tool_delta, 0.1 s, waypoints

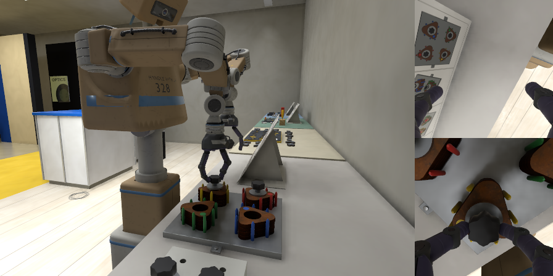R 23 257 739, 0 100 0, -85 0 -52, 33, tips 0 -25 145, 0 25 146. L 86 217 1013, 0 100 0, -99 0 -12, 102, tips 0 60 146, 0 -59 147. Base. Camera 352, 0 17 99, 100 0 0

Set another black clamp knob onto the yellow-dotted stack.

R500501499500500581486t500523491i500467486 L500500500500500500500t500500500i500499500 B500500500
